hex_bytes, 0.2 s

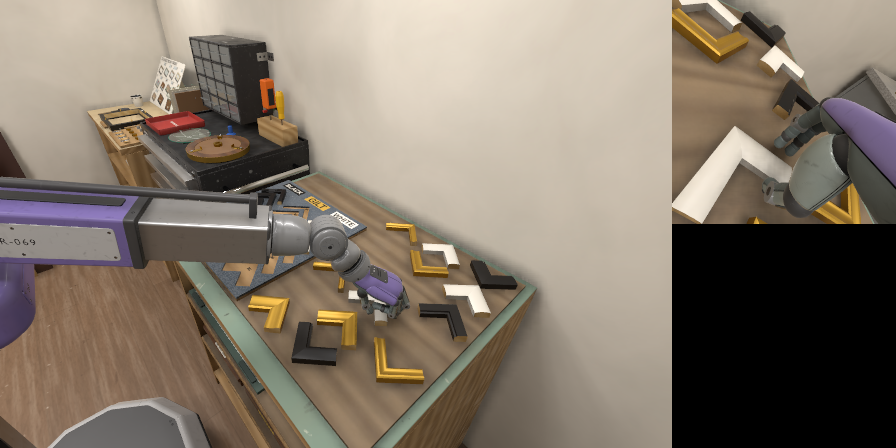R 102 554 482, 2 100 0, 100 -2 -7, 35, tips 15 22 122, 24 73 123, 6 73 123, -8 31 79, -18 32 71. Base. Camera 590, 0 57 82, 100 -1 0

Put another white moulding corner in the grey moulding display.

7FF7FA8538008008009E7800800800800800800800800800800800800800800800800800800
